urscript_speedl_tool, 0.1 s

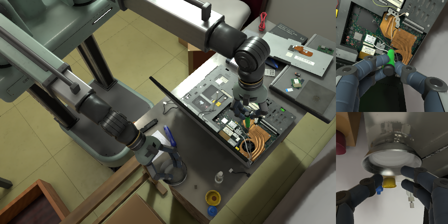R -60 784 220, 61 71 -36, 50 1 87, 26, tips 0 -22 146, 12 21 146, -12 21 147. L 181 685 355, 14 98 -11, 90 -17 -41, 7, tips 0 11 145, 12 -12 146, -12 -14 146. Camera 828, -8 87 48, 100 10 0

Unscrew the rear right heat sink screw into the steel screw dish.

speedl(in_tool([0.000, 0.000, 0.000, 0.00, 0.00, 0.00]), a=5) # right
rq_move(202) # right
set_thumb([0.000, 0.000, 0.000]) # right
set_index([0.000, 0.000, 0.000]) # right
set_middle([0.000, 0.000, 0.000]) # right
speedl(in_tool([-0.004, -0.001, 0.009, 0.00, 0.00, 0.00]), a=5) # left
rq_move(255) # left
set_thumb([0.000, 0.000, 0.000]) # left
set_index([0.000, 0.000, 0.000]) # left
set_middle([0.000, 0.000, 0.000]) # left
